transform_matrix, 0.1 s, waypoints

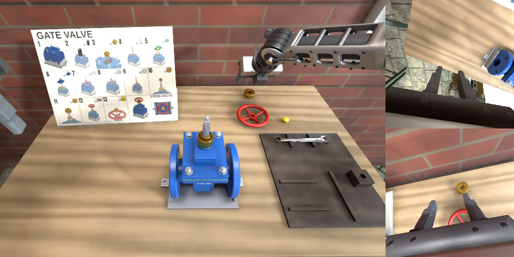R 663 -190 116, 60 2 -80, 4 -100 0, 57. L 300 284 274, 0 0 -100, 17 -99 0, 33. Base. Head 0 49. Camera 118 0 476, 66 0 -75, 0 -100 0
right matrix: 0.796 0.036 0.604 0.663 0.027 -0.999 0.024 -0.190 0.605 -0.003 -0.796 0.116; gripper: 0.057
left matrix: 0.985 0.172 0.003 0.300 0.172 -0.985 0.003 0.284 0.003 -0.002 -1.000 0.274; gripper: 0.033
base: 0.000 0.000 0.000
head: 0.000 0.849

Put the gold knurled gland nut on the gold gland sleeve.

right matrix: 0.797 0.048 0.602 0.706 0.038 -0.999 0.030 -0.225 0.602 -0.001 -0.798 0.061
left matrix: 0.985 0.172 0.002 0.300 0.172 -0.985 0.003 0.284 0.002 -0.003 -1.000 0.275
head: -0.006 0.848
